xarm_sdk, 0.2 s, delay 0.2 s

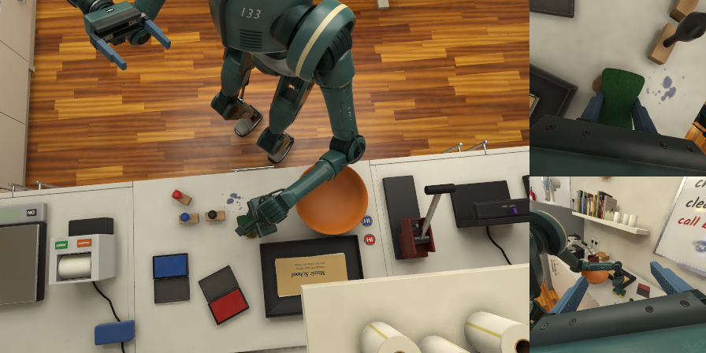R 339 -59 432, 7 100 -7, 91 -3 42, 110. L 458 334 29, 26 -16 -95, -50 -87 1, 46. Camera 483 402 1080, -15 -13 -98, -64 77 0
right.set_servo_cartesian([339.1, -59.2, 432.1, 99.5, -64.7, 167.5])
right.set_gripper_position(850)
left.set_servo_cartesian([458.3, 333.9, 29.2, 179.4, -17.9, -29.9])
left.set_gripper_position(353)

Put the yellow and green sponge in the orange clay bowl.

right.set_servo_cartesian([339.1, -59.4, 432.2, 99.5, -64.7, 167.5])
left.set_servo_cartesian([466.7, 351.5, 32.5, 179.4, -17.9, -29.9])
left.set_gripper_position(329)
